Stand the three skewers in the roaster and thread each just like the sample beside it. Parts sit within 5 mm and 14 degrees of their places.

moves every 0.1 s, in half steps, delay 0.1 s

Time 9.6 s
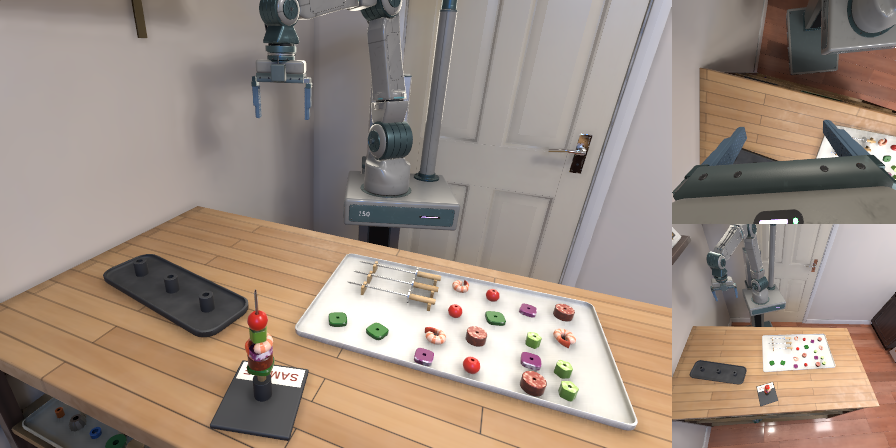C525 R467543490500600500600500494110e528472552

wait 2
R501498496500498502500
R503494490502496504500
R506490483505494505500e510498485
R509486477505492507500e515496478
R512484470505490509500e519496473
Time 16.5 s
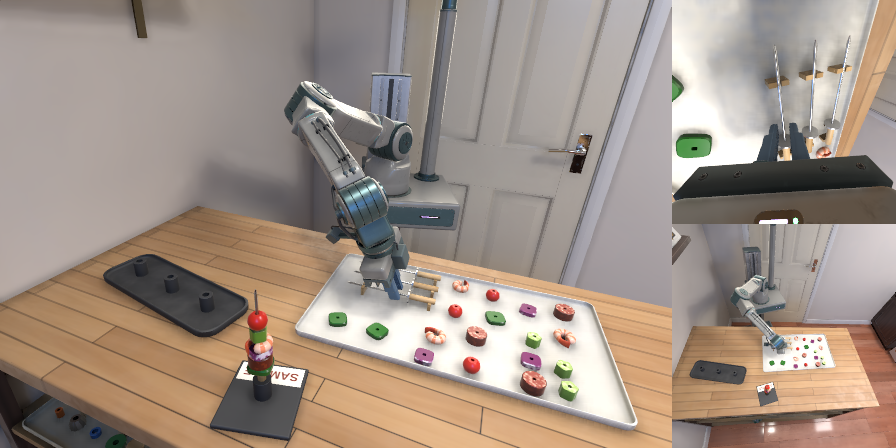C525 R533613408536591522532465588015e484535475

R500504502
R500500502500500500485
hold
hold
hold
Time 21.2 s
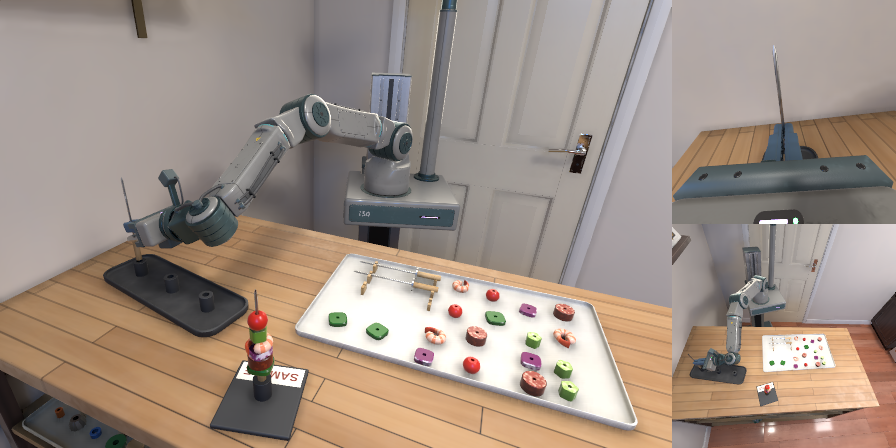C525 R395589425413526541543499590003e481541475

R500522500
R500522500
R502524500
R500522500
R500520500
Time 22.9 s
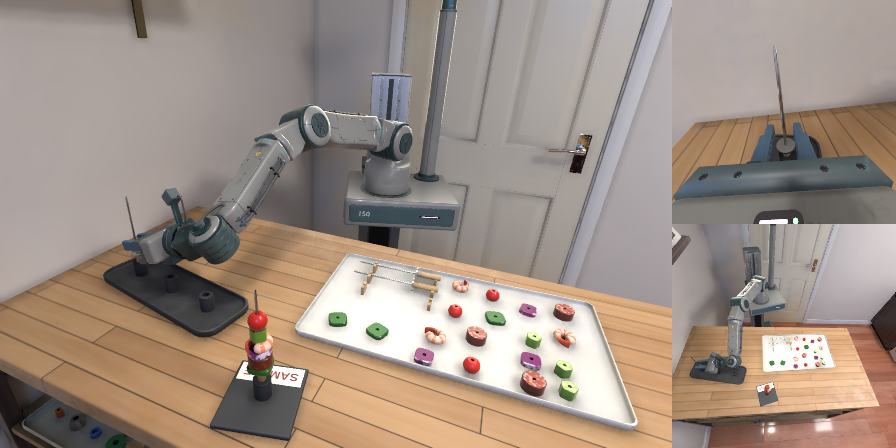C525 R395597425413526541543499590026e481546473

hold
R512498497
R527494491e504490500
R554492483
R576492481
R598494480498500496500
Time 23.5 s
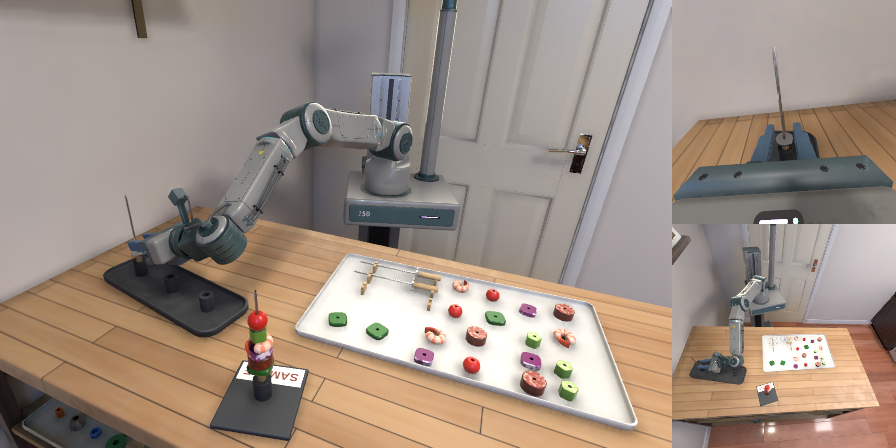C525 R400596423413526541543499590026e482544473

R609496485495500491500e526450499
R606502491492500481500e517448510
R594508494488500471500e508448519
R586510497485500464500e501448526
R584510498483500462500e495452529
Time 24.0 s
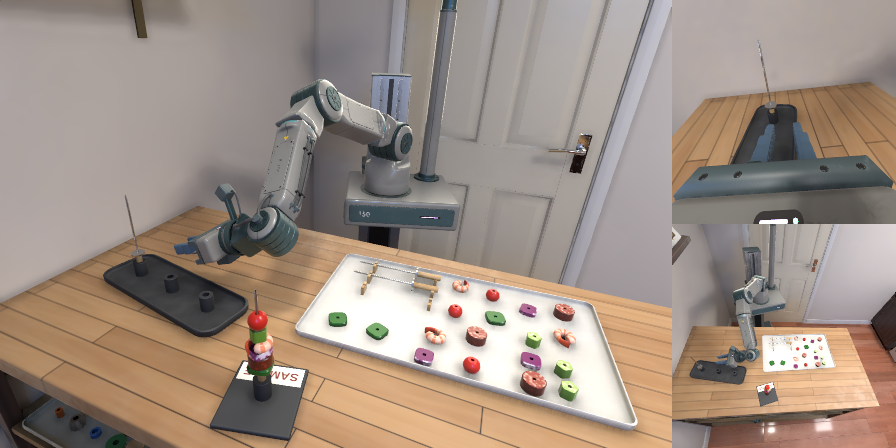C525 R426596420416538539541499591026e488531473

R584510498483500462500e494456531
R584510498483500462500e494460531
R586512497483500462500e492466531
R586512497483500462503e490470531
R586510497485498462500e490472531
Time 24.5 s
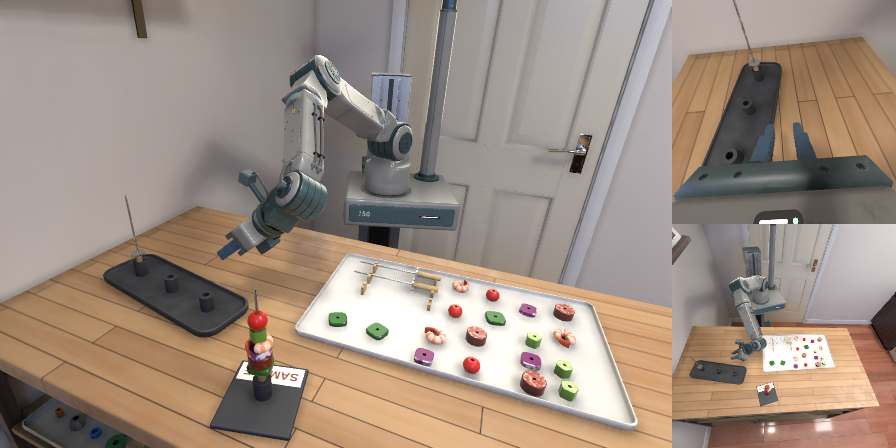C525 R448599420433568531540499591026e487520481

R586508497485498462500e488476532
R586508497483500462500e486482530
R586508497483500462500e484486530
R588506497483500462500e481488528
R588506495485498464500e481492528
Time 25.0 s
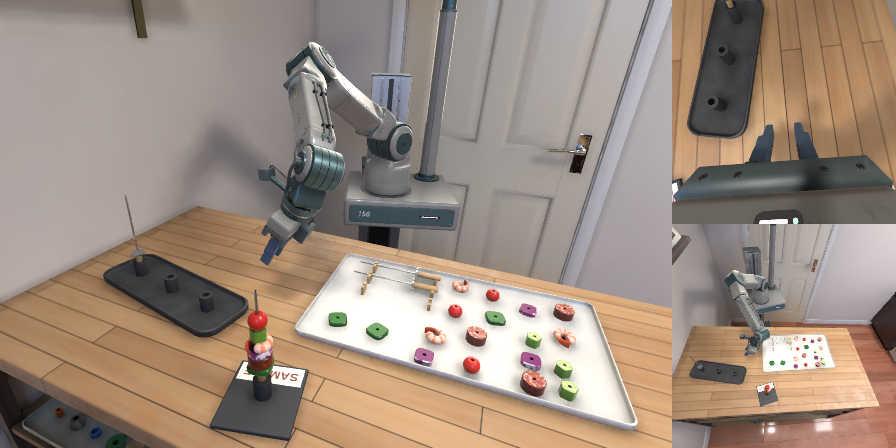C525 R472601419462591518539498592029e483514490

R588506495485498464500e479496527
R588506497485498462500e477502527
R588504497483500462500e473504527
R588504497483500462500e473510525
R588502495483500462500e473514524
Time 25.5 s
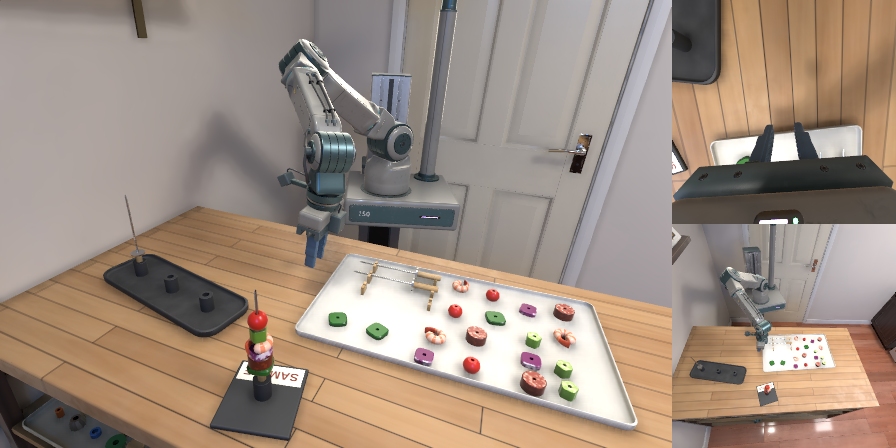C525 R493602419490599506537498593029e479514495

R588502495483498462500e470520522
R590500497483498464500e470524518
R590500497485498464500
R588500497485500462500
R588500497483498462500
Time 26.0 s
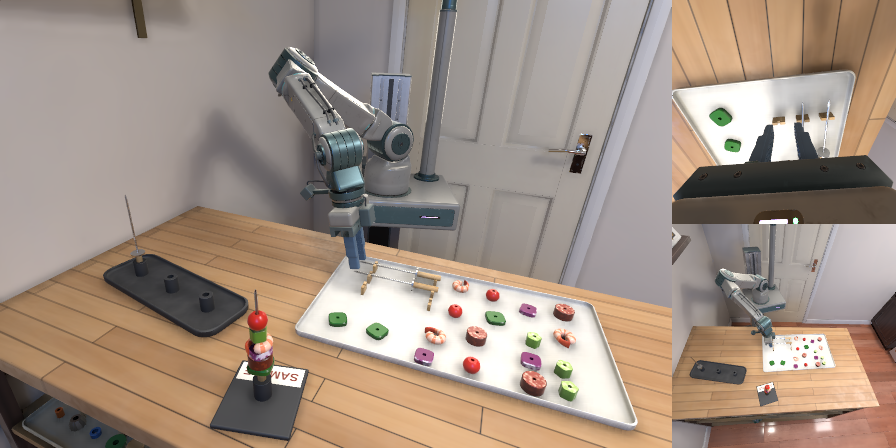C525 R518602418525596491535499594029e470520501

R588500497486498467500
R586500497489498473500e485534494
R568500498494500483500e493522491
R544500501e501510490
R520500500e503498494
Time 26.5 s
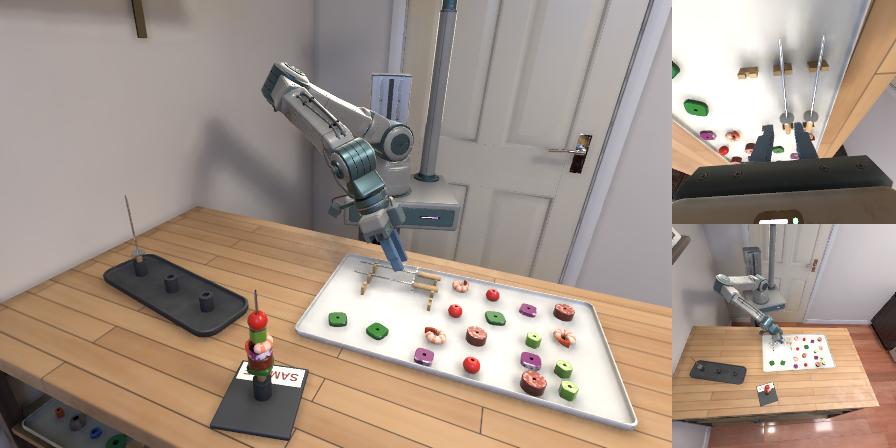C525 R537602418546587483535500594029e467526500

hold
R500500500
hold
R500500500
R500508500
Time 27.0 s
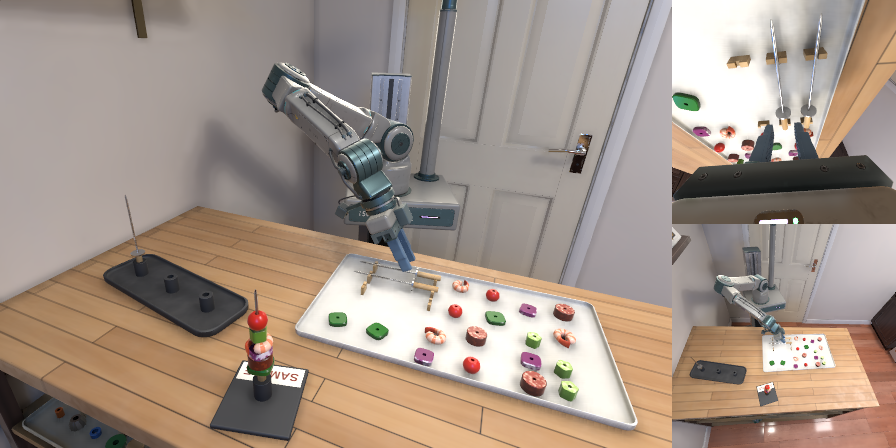C525 R539602418547587483535500594029e468526499

R498516500498500500497
R500530500
R500538500500500500500
R500542500
R500540500
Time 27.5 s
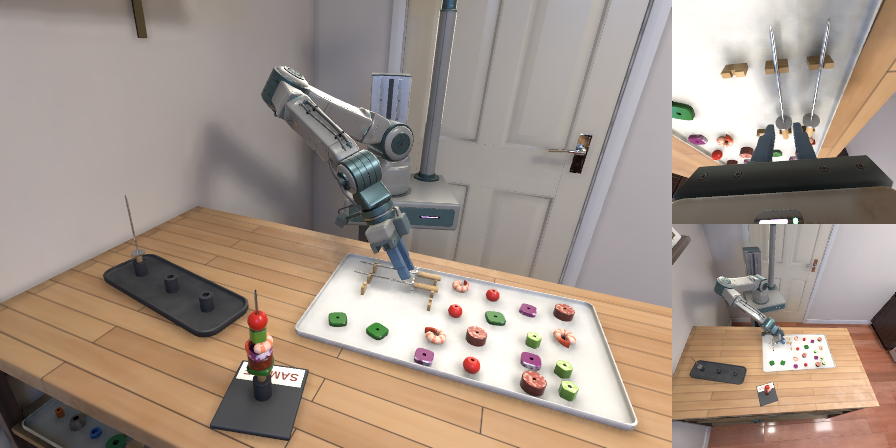C525 R539609418547587483535500594026e467528498

R500530500
R500522500
R500512500
hold
hold
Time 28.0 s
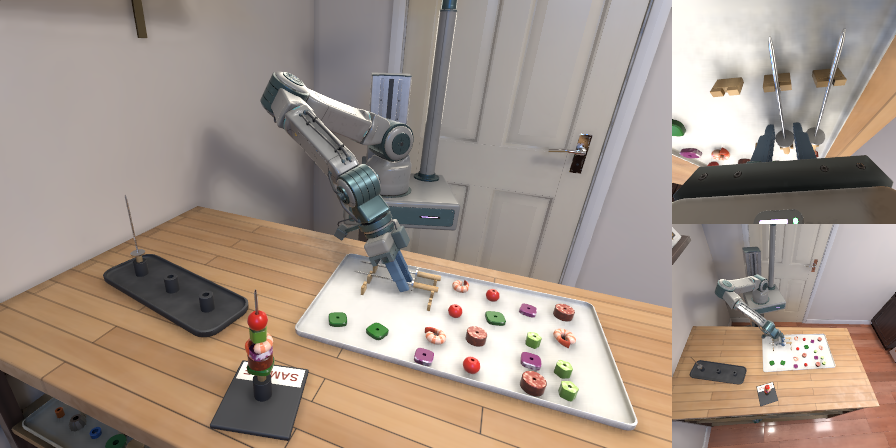C525 R539615418547587483535500594026e467531496

R500500500500500500474
hold
hold
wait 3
R498488500
R494472499
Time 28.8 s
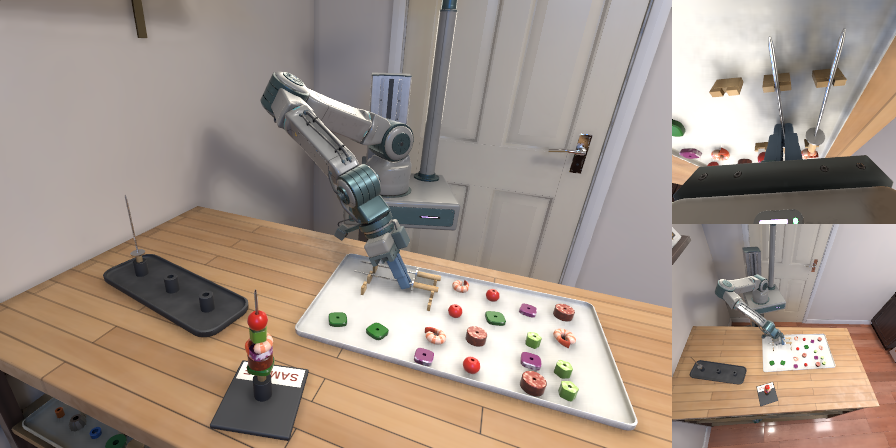C525 R539615418547587483534500594003e467531496

R482448498
R468430500e490484531
R443424499498496502500e485484540
R423430499497494508500e487484540
R415446496494488517500
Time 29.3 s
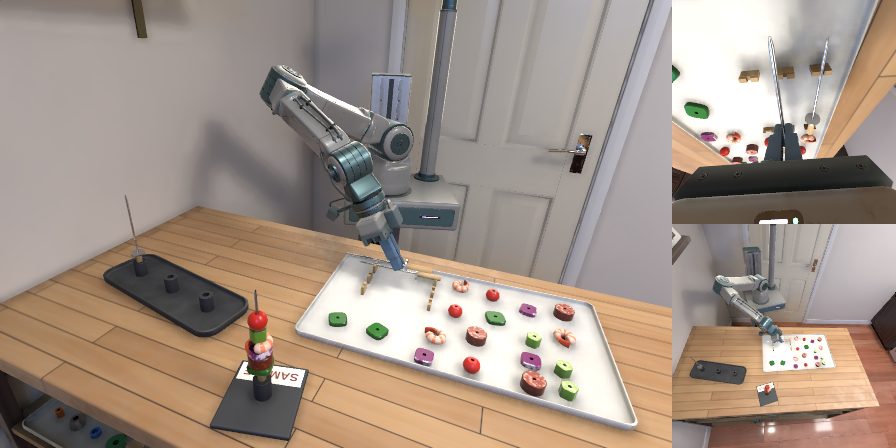C525 R533602417546587483534501594003e465527502

R421464498493484525500
R427474497492480531500
R427480497490480533500
R427482497490478533500
R425484497490478531500e506480515
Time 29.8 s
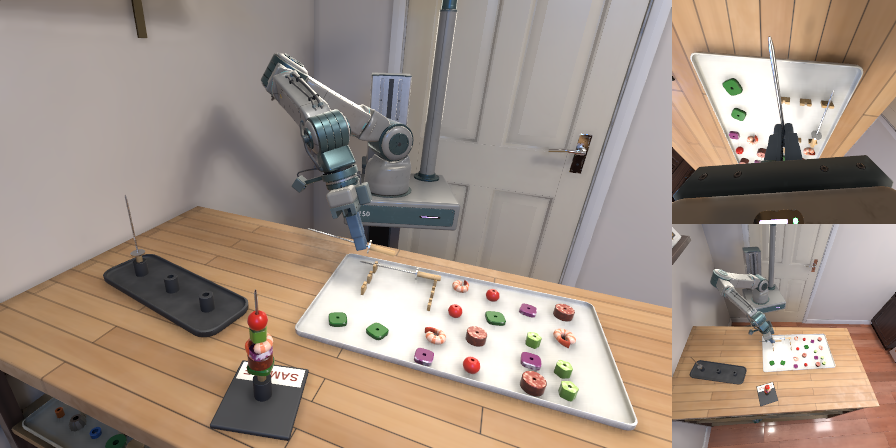C525 R513592416530594482519513597003e466520508

R425484495490480531500e504482518
R425486497490480533500e504482518
R425486497490480533500
R427488495490478533500
R425490495488480532500
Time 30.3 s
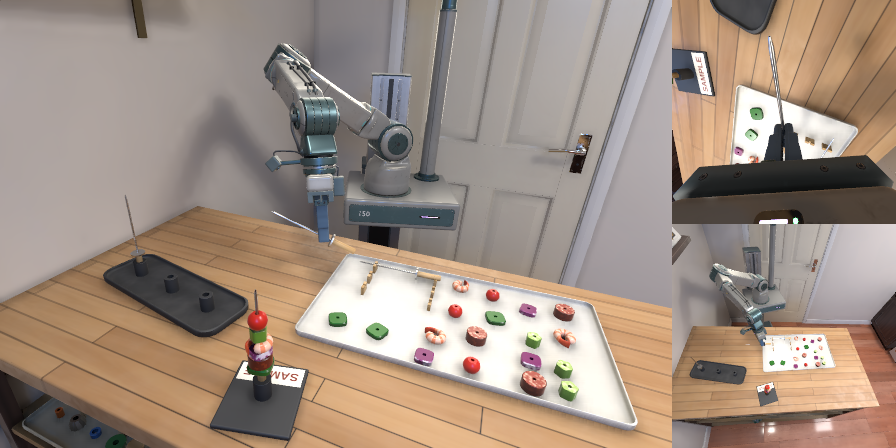C525 R494588415506597476495524597003e468515513

R425488495488480532500
R427490495490480531500e499490522
R427490495490478533500e498494520
R427492495490478533500e497494523
R425492495490480531500
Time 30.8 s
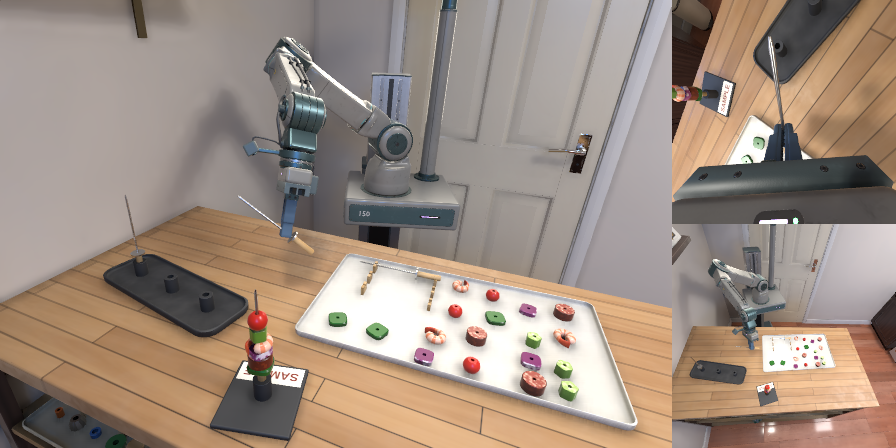C525 R475586413485593466470528591003e468512518

R425494495490480531500
R425496493490480531500
R427496495488478534500e493502523
R429498495488478532500e491506521
R429502495490480531500e489510522
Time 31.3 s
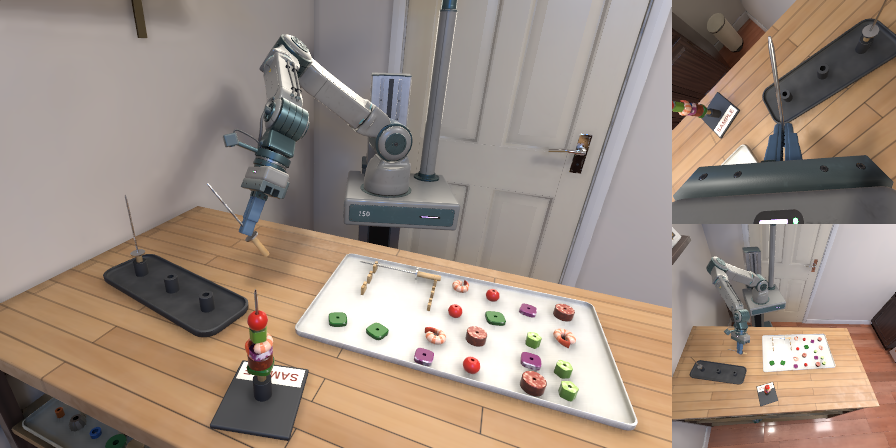C525 R456584412467582453446524581003e467511523

R429502493490480531500e488512518
R429504493490480533500e484516518
R427504495488480534500e480522521
R431506494488478532500e474532521
R431510494490478531500e469544524
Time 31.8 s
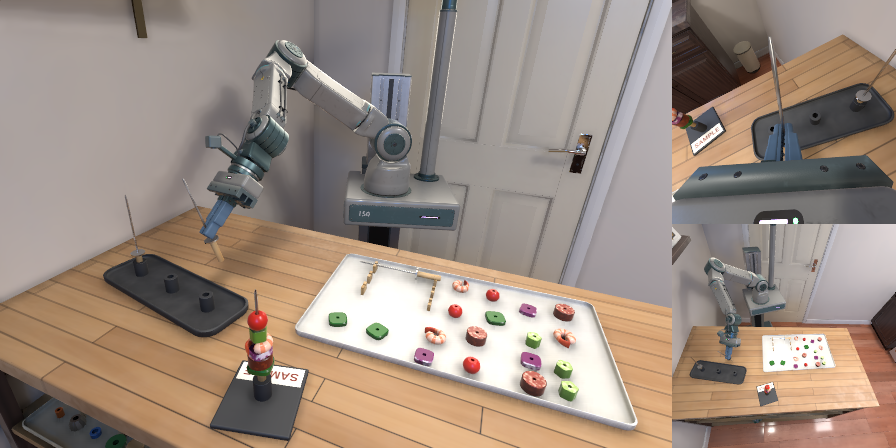C525 R436585410456564437425512565003e462516529

R429512495492482529500e466552522
R429518497491486525500
R441516497494490515500
R462512499497494506500
R482504498
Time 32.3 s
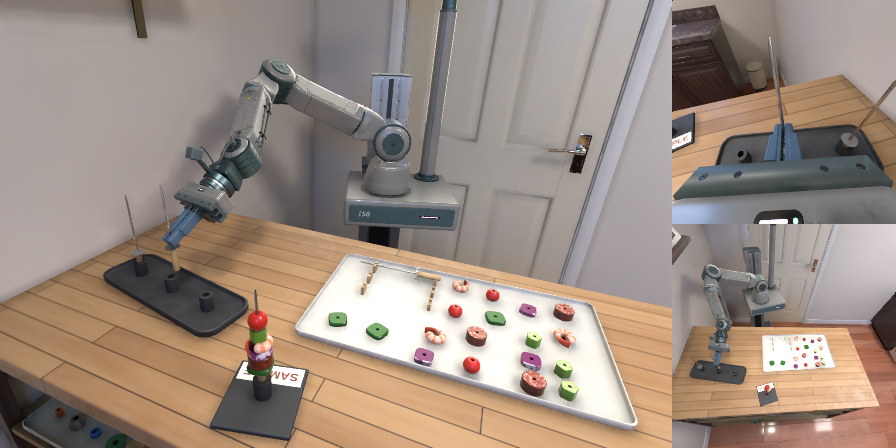C525 R419589408453551427416500554003e455527532

hold
hold
hold
hold
R502502500
R504506500
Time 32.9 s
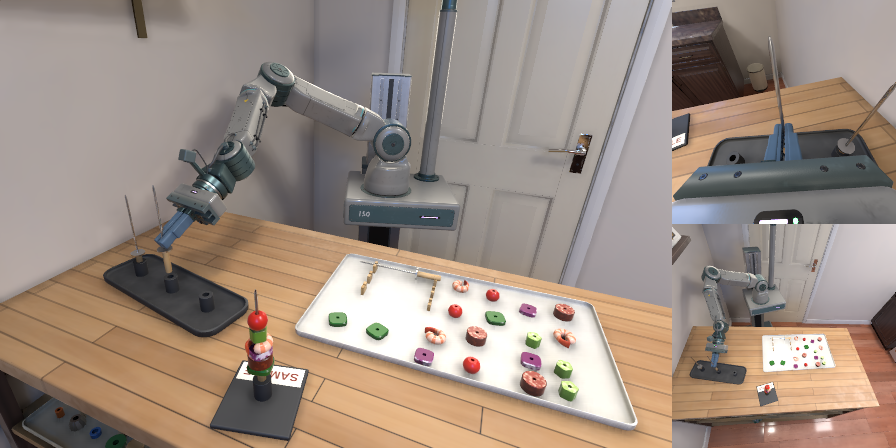C525 R418589408454550427416500554003e455527532

R504510500
R502512500
R500514500
R500516500
R500520500
